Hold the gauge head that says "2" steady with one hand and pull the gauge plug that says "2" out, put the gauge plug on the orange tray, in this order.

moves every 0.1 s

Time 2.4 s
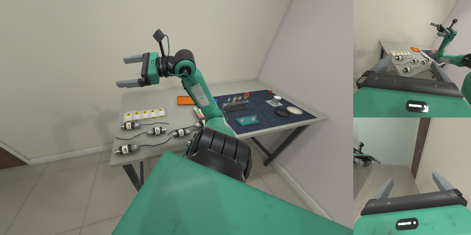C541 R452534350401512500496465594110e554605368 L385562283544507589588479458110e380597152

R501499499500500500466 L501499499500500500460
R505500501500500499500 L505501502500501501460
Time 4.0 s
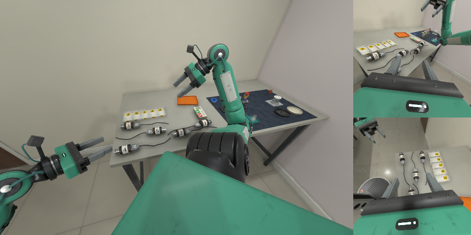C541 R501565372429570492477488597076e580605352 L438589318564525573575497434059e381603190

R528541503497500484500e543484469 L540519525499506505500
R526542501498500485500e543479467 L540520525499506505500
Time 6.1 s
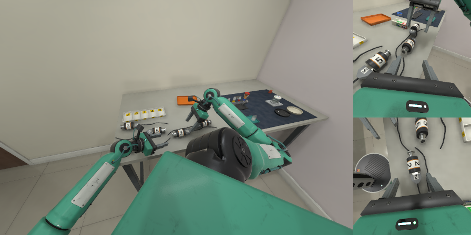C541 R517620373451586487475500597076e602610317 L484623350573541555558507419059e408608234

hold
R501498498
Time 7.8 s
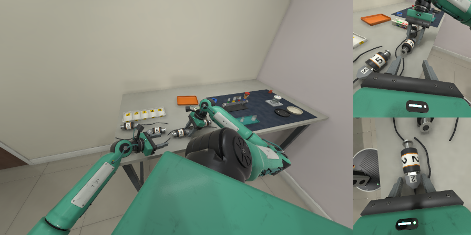C541 R515638374453587485470500595052e601613314 L484623350573541555558507419059e408608234

R500499499500500500460
R501499499500500500460
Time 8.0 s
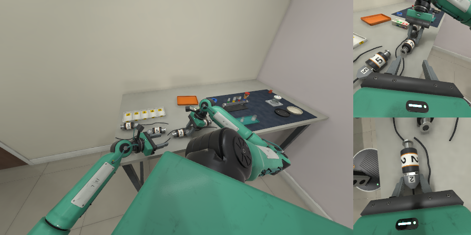C541 R515638374453587485470500595040e601613314 L484623350573541555558507419059e408608234

hold
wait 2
R499497496 L502502499501499500488
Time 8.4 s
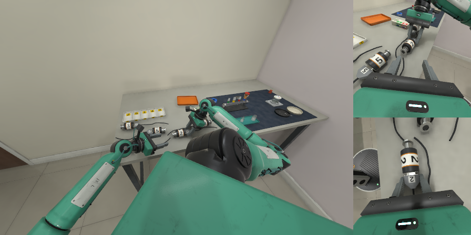C541 R516638374453587485470500595040e601613314 L484623350573541555558507419059e408608234

R498496493500499500500 L505505500501498501500
R497496490500495500500 L507508501501497501500
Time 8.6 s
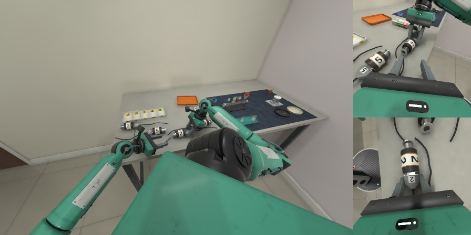C541 R515637373453587485469500595040e601613314 L485624350572541556559507420047e408609233

R496497489500492501500 L509510502501497501500
R495497489500491501500 L510511502501496501500
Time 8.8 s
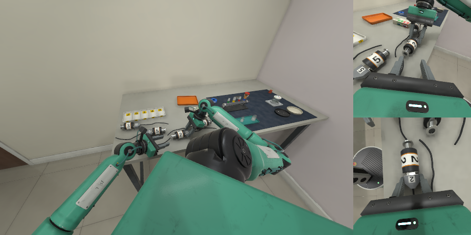C541 R514637371454587482464500593040e601613315 L487626351570541558561508421047e409609234

R495497489500490501500 L509511502501496502500
R495498490500491500500 L507510502501497502500
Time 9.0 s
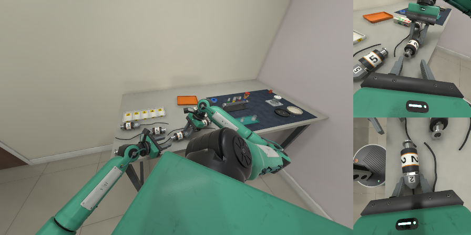C541 R513637369455587479457500590040e601612316 L489629351568541561563510423047e410610234

R496499491499492500500 L506508501500497501500
R497500494499494501500 L505505501
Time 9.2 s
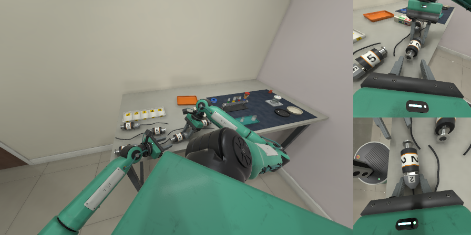C541 R512637368456587477453500588040e601611317 L490631352567542562564510424047e411610235

R498501496500496501500 L504503500501498501500
L502502499501499501500
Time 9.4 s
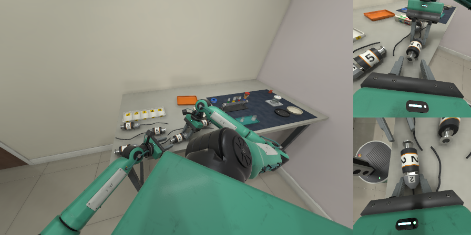C541 R511637366457586474449500586040e601611318 L491632352565542563565511425047e411610235

hold
hold
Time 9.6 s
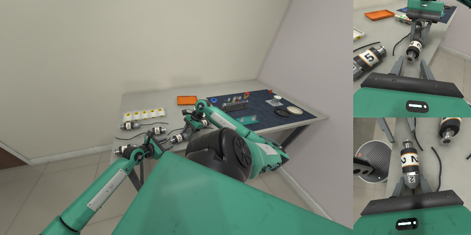C541 R511637366457586474449500586040e601611318 L491632352565542563565511425047e411610235

L501499499
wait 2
Le498495503
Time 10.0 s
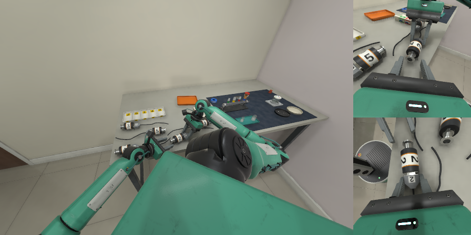C541 R511637366457586474449500586040e601611318 L491632352565542563566511425047e411610235

Le494487505
L500498499e492482506
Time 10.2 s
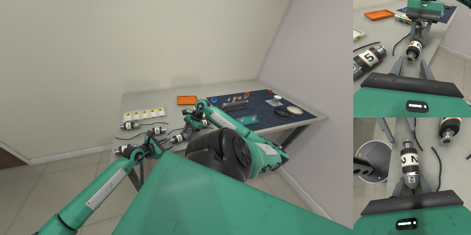C541 R511637366457586474449500586040e601611318 L491632352565542563566511425047e410608236

L501499500e495484507
L504502503500501500500e503493508
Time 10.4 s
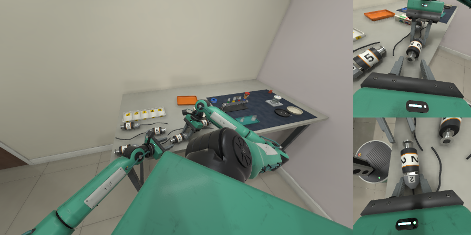C541 R511637366457586474449500586040e601611318 L491633353565542563565511425047e408604237

L507505507
L509507508499501500500
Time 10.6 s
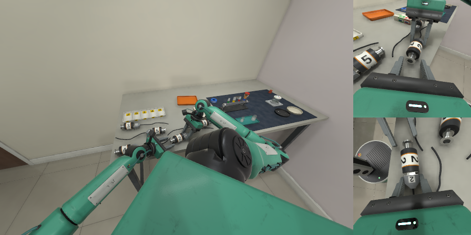C541 R511637366457586474449500586040e601611318 L493634354566542563565511425047e410604239

L509506508499501500500
L507504506e511502507
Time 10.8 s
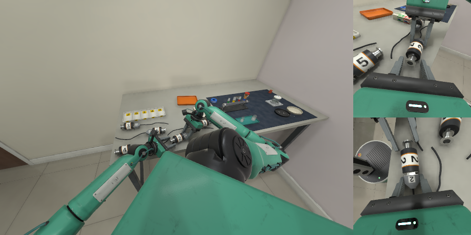C541 R511637366457586474449500586040e601611318 L495636357567542561564510424047e413605240

L505503503e506498506
Le503497504
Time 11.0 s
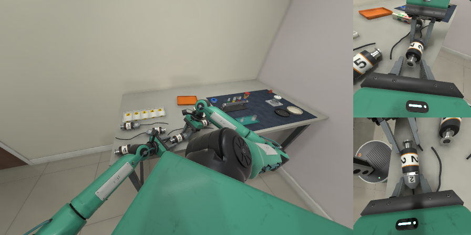C541 R511637366457586474449500586040e601611318 L496636357567542561564510424047e414605242

L501499499
L500499499501500500460
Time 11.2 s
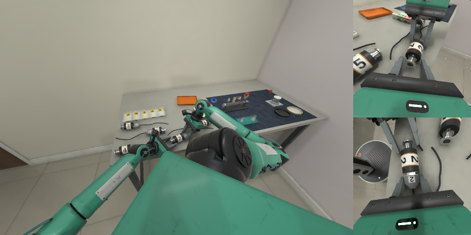C541 R511638366457586474449500586040e601611318 L496636357566542562564510424047e414605242

L500499499501500500460
L500499499500500500460
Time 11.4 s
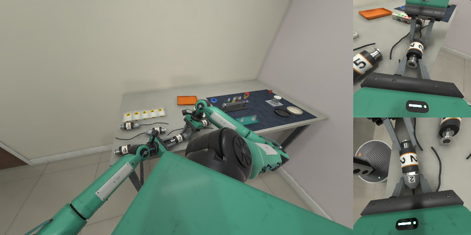C541 R511638367457587474449500586039e601611318 L496636357567542561564511424029e415605242

hold
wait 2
R502499499
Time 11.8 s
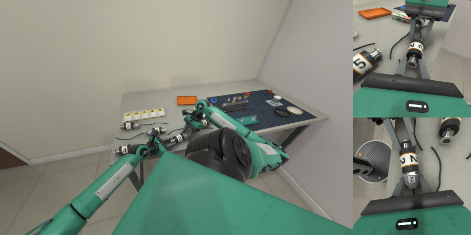C541 R511638367457587474449500586039e601611318 L496636357567542561563510423029e415605242

R504499500
R506499502
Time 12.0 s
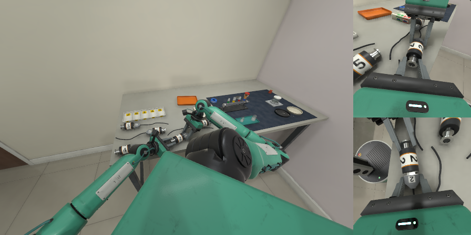C541 R512638367457586474449500586039e601611317 L496636357567542561563510423029e415605242

R508498503
R509498504
